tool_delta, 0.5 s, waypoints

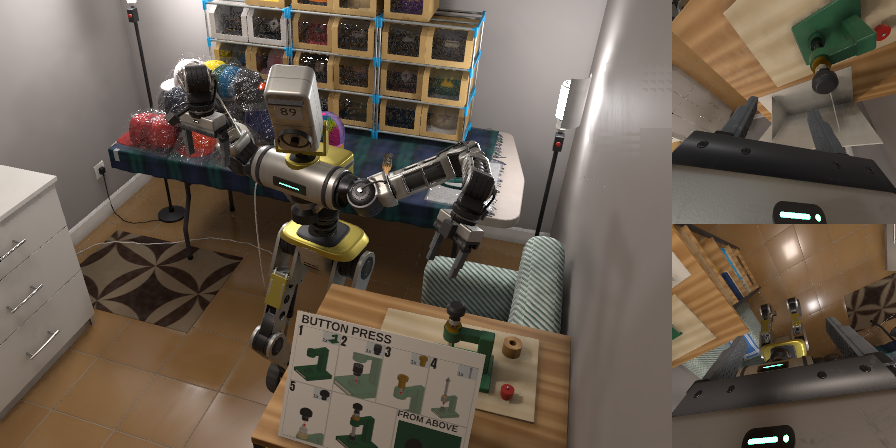R -333 766 1391, 0 100 0, -85 0 53, 110. L 250 923 1139, -33 92 -20, 52 0 -86, 70. Base. Camera 1221, 0 58 82, 100 0 0

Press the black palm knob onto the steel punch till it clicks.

done
